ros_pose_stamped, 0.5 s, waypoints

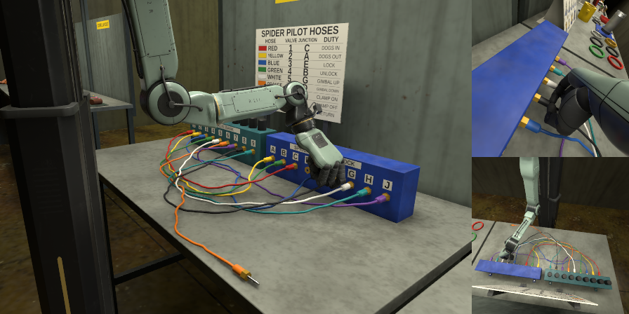R 534 15 53, 9 22 -97, 37 -91 -17, 0, tips 22 52 128, 24 70 130, 8 53 77, -13 50 69. Base. Camera 70 -822 415, 24 93 -29, 97 -25 0
pose: {position: {x: 0.5344, y: 0.0151, z: 0.0525}, orientation: {x: -0.975, y: -0.185, z: -0.066, w: 0.100}}
gripper: {position: 0.0000}
thumb: {thumb_x: 0.0217, thumb_y: 0.0516, thumb_z: 0.1285}
index: {index_x: 0.0243, index_y: 0.0697, index_z: 0.1295}
middle: {middle_x: 0.0084, middle_y: 0.0527, middle_z: 0.0772}
ring: {ring_x: -0.0134, ring_y: 0.0499, ring_z: 0.0692}
base: {forward: 0.0000, left: 0.0000, turn_left: 0.000}

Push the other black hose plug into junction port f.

pose: {position: {x: 0.5336, y: 0.0148, z: 0.0526}, orientation: {x: -0.974, y: -0.190, z: -0.068, w: 0.101}}
thumb: {thumb_x: 0.0223, thumb_y: 0.0414, thumb_z: 0.1285}
index: {index_x: 0.0238, index_y: 0.0727, index_z: 0.1296}
middle: {middle_x: 0.0084, middle_y: 0.0522, middle_z: 0.0847}
ring: {ring_x: -0.0134, ring_y: 0.0498, ring_z: 0.0740}
base: {forward: 0.0006, left: 0.0000, turn_left: 0.001}
